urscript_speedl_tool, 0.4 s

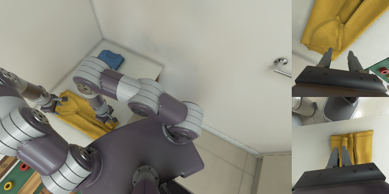R -225 805 223, 1 99 -11, -45 -9 -89, 13. L -536 770 281, -14 99 1, 0 1 -100, 49. Base. Camera 872, 0 90 43, 100 0 0

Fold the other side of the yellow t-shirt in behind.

speedl(in_tool([0.000, -0.033, 0.059, -0.09, 0.00, 0.01]), a=5) # right
rq_move(220) # right
speedl(in_tool([0.000, 0.000, 0.000, 0.00, 0.00, 0.00]), a=5) # left
rq_move(121) # left
set_base([0.000, 0.000, 0.000])
